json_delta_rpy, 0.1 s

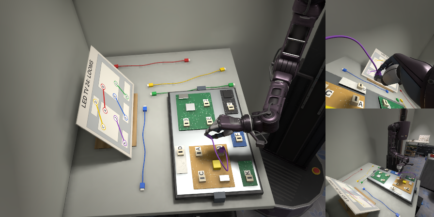R 484 -278 175, 42 -52 -75, 29 -70 65, 1, tips 13 35 104, 13 60 105, 5 37 53, -8 35 47, -18 34 43. Base. Camera 1019 -71 1040, -50 -38 -78, -55 83 -6

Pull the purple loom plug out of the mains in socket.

{"arm": {"position": {"x": 1.2, "y": 11.8, "z": 1.1}, "rotation": {"roll": 1.7, "pitch": -3.3, "yaw": 2.0}, "grip": 0.00}}
